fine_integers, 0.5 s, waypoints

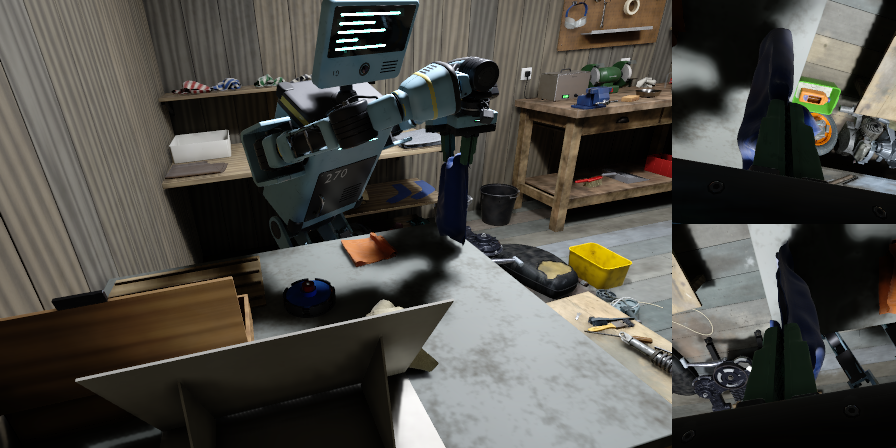R 534 37 260, -9 4 -99, -42 -91 0, 3. L 452 77 243, 14 -7 -99, 43 90 -1, 2. Base. Camera 1079 -857 558, -70 57 -42, 65 75 -7
53385,3679,26008,-30430,6677,1553,345,45231,7726,24306,6583,29132,-625,213,0,0,0

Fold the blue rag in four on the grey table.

51678,9141,25778,-30417,6677,1552,503,43649,13101,24113,6667,29549,-449,195,0,-1,-2
